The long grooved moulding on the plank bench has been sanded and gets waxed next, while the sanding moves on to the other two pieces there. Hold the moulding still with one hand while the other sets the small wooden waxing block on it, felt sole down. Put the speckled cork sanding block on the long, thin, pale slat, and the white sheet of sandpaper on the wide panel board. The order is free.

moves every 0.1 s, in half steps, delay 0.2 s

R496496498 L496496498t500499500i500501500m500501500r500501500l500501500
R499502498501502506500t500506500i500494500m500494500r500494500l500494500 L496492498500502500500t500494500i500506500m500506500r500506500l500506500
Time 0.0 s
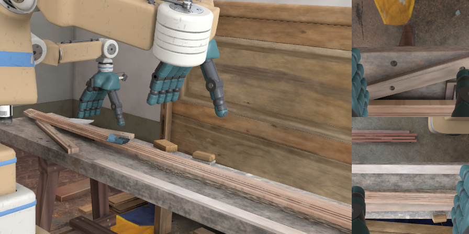C513 R512557544499600500423499564156t500404681i543593684m514593684r486593684l457593684e501510463 L435608705500600500576500436156t500597680i543407683m514407683r486407683l457407683e376540645

R503510501505508516500t500511500i500489500m500489500r500489500l500489500 L495488496500506500500t500488500i500512500m500512500r500512500l500512500
R506522506510512529500t500511500i500489500m500489500r500489500l500489500 L494484494500508500500t500488500i500512500m500512500r500512500l500512500
R505530513517516541500t500510499i500489500m500489500r500489500l500489500 L493480492498512501500t500490500i500511500m500511500r500511500l500511500
R509534523524522544500t500509499i500489500m500489500r500489500l500489500 L493474492497516499500t500490499i500511500m500511500r500511500l500511500
R509532532530524543500t500510499i500489499m500489499r500489499l500489499 L490472492499520498500t500490500i500511500m500511500r500511500l500511500
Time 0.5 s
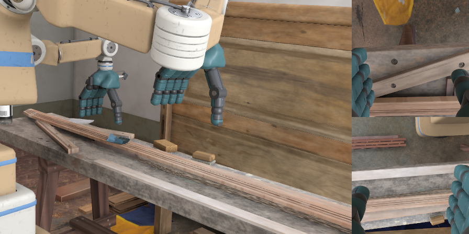C513 R512561545483598506428483568142t500414681i543582684m514582684r486582684l457582684e501512463 L435606704500600500573500432141t500586681i543419684m514419684r486419684l457419684e376541645

R511528538536526541500t500510499i500490499m500490499r500490499l500490499 L489474490500522500500t500490500i500511500m500511500r500511500l500511500
R513524541538528538500t500510500i500489500m500489500r500489500l500489500 L489474490500522500500t500490500i500511500m500511500r500511500l500511500
R517522548540530532500t500511500i500489500m500489500r500489500l500489500 L491476489500522500500t500490500i500511500m500511500r500511500l500511500
R522518552542532528500t500511500i500495500m500495500r500495500l500495500 L489480490500522500500t500490500i500511500m500511500r500511500l500511500
R525514555544534523500t500510500i500495500m500495500r500495500l500495500 L489482490500520500500t500490500i500511500m500511500r500511500l500511500
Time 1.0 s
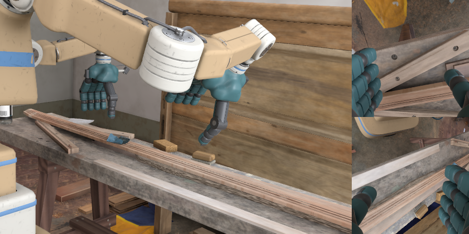C513 R516569556452577543461438568113t500427681i543566684m514566684r486566684l457566684e497522462 L433600702500600500558500419112t500573681i543435684m514435684r486435684l457435684e373543645

R530512554543538519500t500502500i500498500m500498500r500498500l500498500 L488482488501520502500t500490500i500511500m500511500r500511500l500511500
R534508554542542517500t500509500i500494500m500494500r500494500l500494500 L490484487501522502500t500490500i500510500m500510500r500510500l500510500
R539504554541544515500t500500499i500499500m500499500r500499500l500499500 L490486487502522499500t500490500i500505500m500505500r500505500l500505500
R540502553539546512500t500509500i500496500m500496500r500496500l500496500 L490488487502522499500t500490500i500503500m500503500r500503500l500503500
R541500550538548510500t500500499i500501500m500501500r500501500l500501500 L490490487502522499500t500498499i500502499m500502499r500502499l500502499
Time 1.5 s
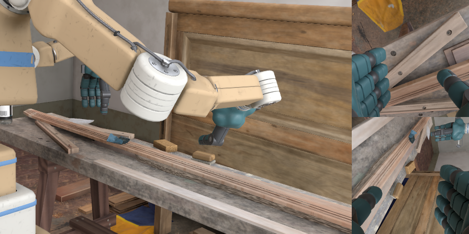C513 R525573572461541583498410544095t500437681i543558684m514558684r486558684l457558684e490535461 L431596699500600502540501409084t500560681i543450684m514450684r486450684l457450684e371546643

R542496547537550511500t500499500 L490492487502522499500t500491499i500506499m500506499r500506499l500506499
R543492545532552511500t500498500 L490492487503522501500t500497500i500501500m500501500r500501500l500501500
R541488541530554512500 L489494486503522501500t500494499i500502500m500502500r500502500l500502500
R536488537527554514500 L489496486503520498500t500498500i500498500m500498500r500498500l500498500
R531486533525554518500 L490496487503520498500t500499500
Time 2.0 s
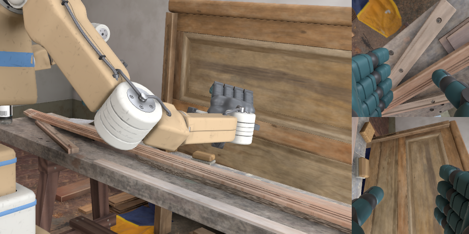C513 R539572585501508600521403507094t500439680i543558684m514558684r486558684l457558684e479550463 L429594696501600504520504402072t500552680i543454683m514454683r486454683l457454683e368551641

R524480530521554520500 L490496487504522500500
R516482523516544519500 L491496489503518501500
R505486513511530514500 L492498491500512500500
R501488509507520512500 L494498494502508499500
R501488509506518510500 L495498496502506499500
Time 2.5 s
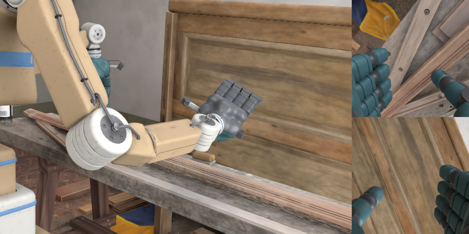C513 R548570592545495589535409477094t500438680i543559684m514559684r486559684l457559684e465564469 L427593693503600507502507400072t500551680i543453683m514453683r486453683l457453683e365555637

R502486508508518509500 L495498496502506499500
R501488506507518512500 L494498494500508500500
R495490512507526524500 L492498491503514501500
R488490519508534537500 L490498487504518500500
R477494528504536546500 L487500487503520498500
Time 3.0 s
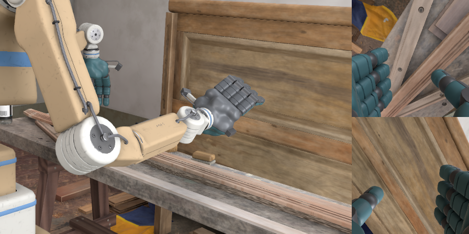C513 R549569594561496579541416465094t500438680i543559684m514559684r486559684l457559684e459569474 L426594691504600508494509401072t500551680i543453683m514453683r486453683l457453683e364557636

R470496532503532552500 L487502487503522498500
R460508542499524554500 L490502487504522500500
R453520553496516556500 L491502484504522500500
R448530565490510557500 L489500486504522500500
R446538574485504558500 L487502487503522501500
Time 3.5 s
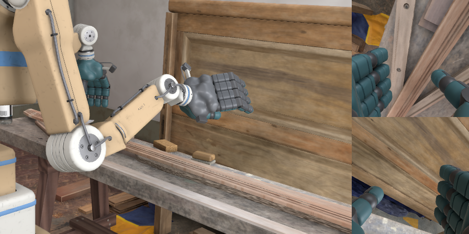C513 R542571603575528560563442448094t500438680i543559684m514559684r486559684l457559684e449578494 L424595688507599512474513404072t500551680i543453683m514453683r486453683l457453683e361561632

R448546577480500553500 L490502487503522501500
R457552577477496551500 L490504487503520501500
R467556573469496551500 L490502487504520500500
R476560565464498549500 L489502486504522500500
R489558548462502546500 L490504487503520501500
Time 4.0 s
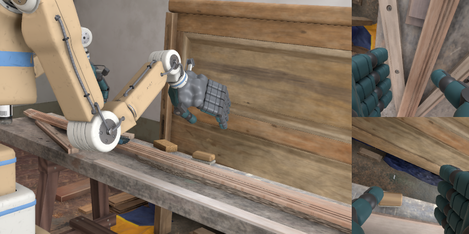C513 R529584624551570550584471454094t500438680i543559684m514559684r486559684l457559684e454575523 L421596685510599514455517412072t500551680i543453683m514453683r486453683l457453683e357565627

R503552528462504541500 L491504489500518500500
R514542508463508536500 L491502489500516500500
R517532490465514532500 L492500491503514501500
R517522478470516527500 L495500491503512501500
R515512475479512519500 L496500493500508500500
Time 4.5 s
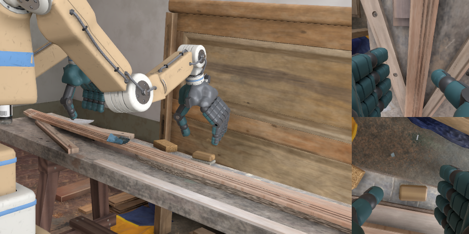C513 R528600633518597518590491457094t500438680i543559684m514559684r486559684l457559684e471555549 L419598682512598514440519422072t500551680i543453683m514453683r486453683l457453683e354568624

R508504479488508512500 L497498495500504500500
R502500487496504505500
hold
hold
hold
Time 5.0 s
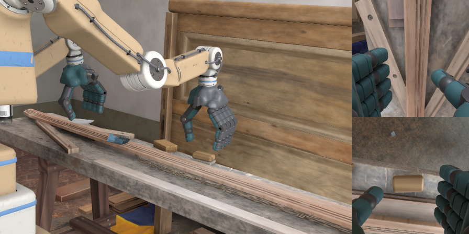C513 R530603628505600503587497450094t500438680i543559684m514559684r486559684l457559684e479542558 L418598681513598515436520426072t500551680i543453683m514453683r486453683l457453683e353569623

hold
hold
L498494497
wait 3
R496508498 L499512498494500506500
R494522497498498501500 L499528498487502510500
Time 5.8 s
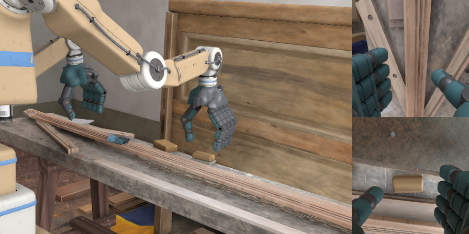C513 R530603628506600503587496450094t500438680i543559684m514559684r486559684l457559684e479542557 L418598681513598515436520425072t500551680i543453683m514453683r486453683l457453683e353569623

R494532494 L499542498486502511500
R495532496 L499548498487500513500
R495530496 L500544496
R496522498 L498532497498500501500
R496508498 L496516498
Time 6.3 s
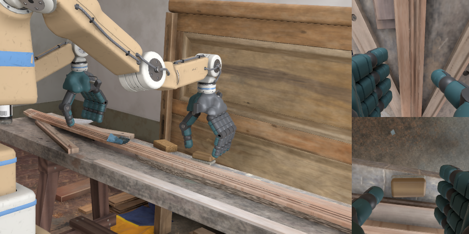C513 R530610628505600502587497451094t500438680i543559684m514559684r486559684l457559684e478542558 L418607681504600504435506425072t500551680i543453683m514453683r486453683l457453683e356567625

hold
R497496495
hold
R498496497
hold
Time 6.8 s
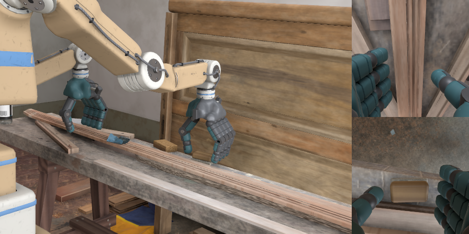C513 R530614628505600502587496451094t500438680i543559684m514559684r486559684l457559684e478542558 L418612680503600504435505425072t500551680i543453683m514453683r486453683l457453683e356568624

hold
R498500497
R498504497
R496506498502498499500
R496506498
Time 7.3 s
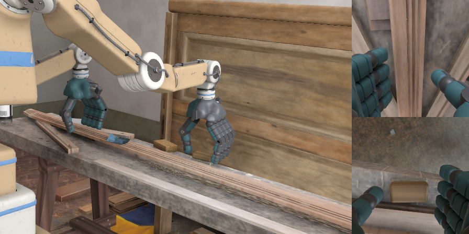C513 R530614628505600502587496451094t500438680i543559684m514559684r486559684l457559684e478542558 L418612680504600504435505425072t500551680i543453683m514453683r486453683l457453683e356568624

R498508497
R498506497
R496506498
R496506498
R497496495
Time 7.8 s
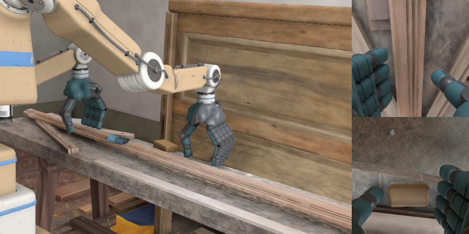C513 R530617628506600503588497452094t500438680i543559684m514559684r486559684l457559684e477542559 L418612680504600504435505425072t500551680i543453683m514453683r486453683l457453683e356568624

R497494495
hold
hold
hold
hold
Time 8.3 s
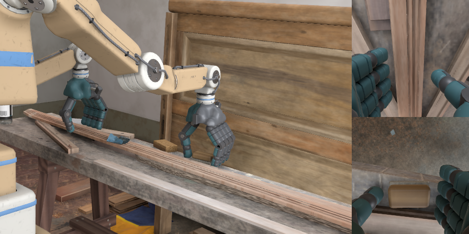C513 R530618628506600503588497452094t500438680i543559684m514559684r486559684l457559684e477542559 L418612680504600504435505425072t500551680i543453683m514453683r486453683l457453683e356568624

hold
L497500499
L497504499
L498506501
L498506501
L497506502
L497508502
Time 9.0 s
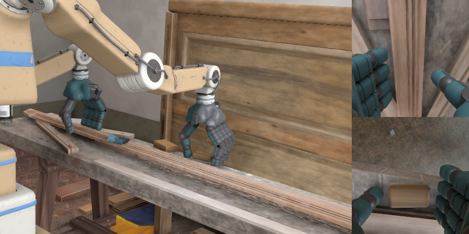C513 R530618628506600503588496452094t500438680i543559684m514559684r486559684l457559684e477543559 L418613681503600504435505425072t500551680i543453683m514453683r486453683l457453683e356568624

L498506501
L497506499
L498496497
hold
hold
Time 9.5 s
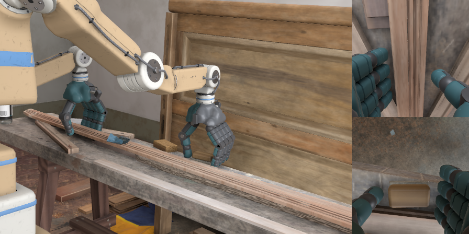C513 R530618628506600503587496452094t500438680i543559684m514559684r486559684l457559684e477542559 L418615681504600504434506425072t500551680i543453683m514453683r486453683l457453683e355568624

hold
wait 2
Rt500505500i500495500m500495500r500495500l500495500 Lt500495500i500505500m500505500r500505500l500505500
Rt500511500i500489500m500489500r500489500l500489500 L499496498500498500500t500489500i500510500m500510500r500510500l500510500
Rt500512500i500488500m500488500r500488500l500488500 Lt500488500i500512500m500512500r500512500l500512500
Rt500512500i500488500m500488500r500488500l500488500 Lt500488500i500512500m500512500r500512500l500512500
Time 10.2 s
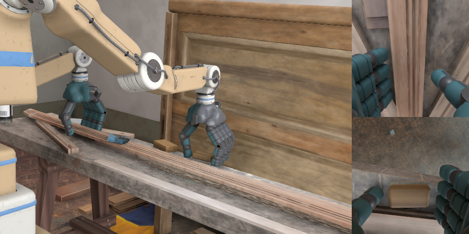C513 R530618628506600503588496452093t500439680i543558684m514558684r486558684l457558684e477543559 L418615681504600504435505425071t500550680i543454683m514454683r486454683l457454683e355568624

Rt500512500i500489500m500489500r500489500l500489500 L499498498t500492500i500505500m500505500r500501500l500499500
Rt500503500i500499500m500499500r500499500l500499500 Lt500499499i500498500m500498500l500498500
Rt500507499i500499499m500499499r500499499l500499499 Lt500494498i500499499m500499499r500499499l500499499
Rt500512498i500497499m500498499r500498499l500497499 Lt500490497i500503499m500503499r500503499l500503499
Rt500513498m500495499r500495499 Lt500490497r500504499l500505499
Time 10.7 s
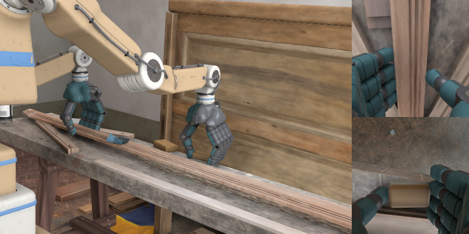C513 R530618628506600503588497452067t500450681i543543684m514544684r486544684l457543684e477543559 L418615681503600504435505424051t500540681i543463683m514463683r486463683l457463683e355568624

Rt500514498i500493499m500493499r500493499l500493499 Lt500488497i500506499m500506499r500507499l500507499
Lt500489498m500506499l500507499
Rm500492499 Lt500489498i500506499l500507499
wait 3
R494492494
R493490492
hold
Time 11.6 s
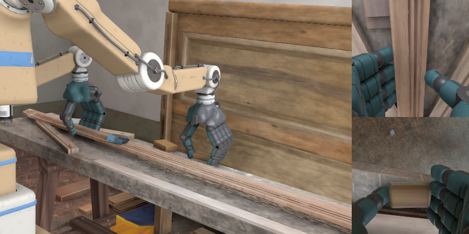C513 R530618628506600503588496452065t500453680i543544683m514544683r486544683l457544683e477543559 L418615681503600504435505424049t500539680i543464683m514464683r486464683l457464683e355568624

hold
R496478498
R496456498
R498434497
R492424495501502502500
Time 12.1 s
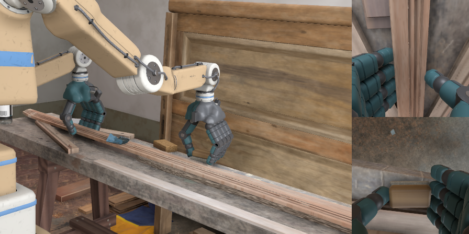C513 R529614628506600503588496452065t500453680i543544683m514544683r486544683l457544683e477544557 L418615681503600504435505424049t500539680i543464683m514464683r486464683l457464683e355568624

R473420490502506503500
R452428482505510504500
R428458473504514500500
R412492466504516495500
R410512465503518494500
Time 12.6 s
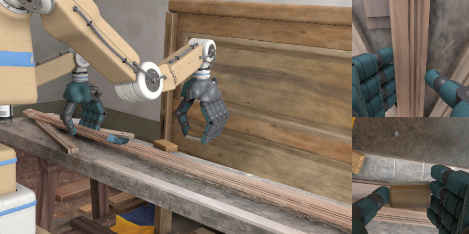C513 R522596625506600506585499447065t500453680i543544683m514544683r486544683l457544683e477548553 L418615681503600504435505424049t500539680i543464683m514464683r486464683l457464683e355568624

R418514467504518495500
R438508474503514498500
R458502480501508502500
R479498492499504503500
hold
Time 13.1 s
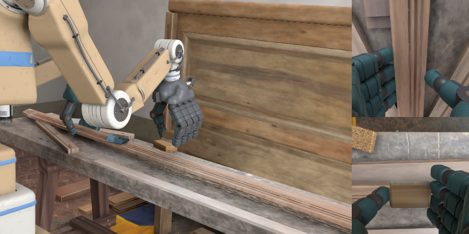C513 R502598617512599509576497435065t500453680i543544683m514544683r486544683l457544683e458565545 L417615681503600504435505424049t500539680i543464683m514464683r486464683l457464683e355568624

hold
hold
R498496497
hold
R498502497498500501500
R496510498493500504500
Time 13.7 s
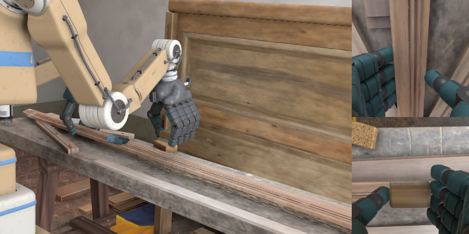C513 R501598616511599509575498434065t500453680i543544683m514544683r486544683l457544683e456566544 L418615681503600504435505424049t500539680i543464683m514464683r486464683l457464683e355568624

R495520499491500505500
R495530499491500505500
R496534498493502504500
R499526498
R499514498
